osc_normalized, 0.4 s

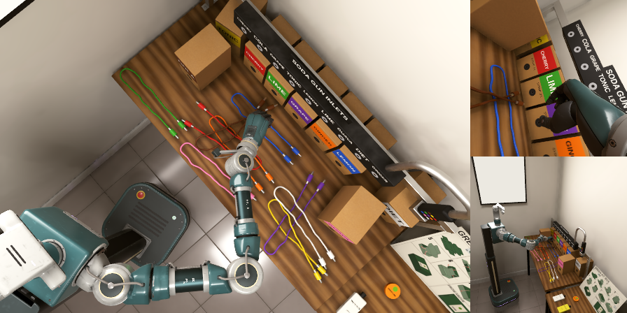R 691 -246 137, 53 -27 -81, 78 52 34, 15, tips 15 25 125, 15 68 125, 6 44 74, -10 40 66, -21 39 59. Base. Camera 445 -280 1338, 7 4 -100, 56 -83 1

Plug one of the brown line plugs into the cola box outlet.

[0.058, 0.194, -0.169, -0.304, -0.060, 0.341, 0.69, 0.000, 0.000, 0.000, 0.000, 0.000, 0.000, 0.000, 0.000, 0.000, 0.000, 0.000, 0.000, 0.000, 0.000, 0.000, 0.000, 0.000, 0.000]
